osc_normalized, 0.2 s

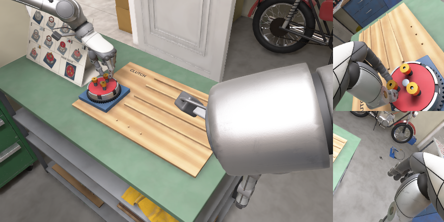R 534 -317 304, 0 0 -100, 100 0 0, 104, tips 9 -10 133, 25 112 135, 7 113 135, -11 113 131. L 599 333 94, 0 1 -100, -40 92 1, 8, tips 16 -34 134, 17 -69 136, 7 -48 68, -11 -47 60. Camera 283 -391 659, 45 55 -71, 76 -65 -2

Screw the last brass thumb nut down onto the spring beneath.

[0.005, 0.004, -0.002, 0.000, 0.000, 0.002, -1.00, 0.000, 0.000, 0.000, 0.000, 0.000, 0.000, 0.000, 0.000, 0.000, 0.000, 0.000, 0.000, 0.001, 0.003, -0.001, -0.009, 0.001, 0.353, 0.78, 0.000, 0.006, 0.000, 0.000, -0.008, 0.000, 0.000, 0.000, 0.000, 0.000, 0.000, 0.000]
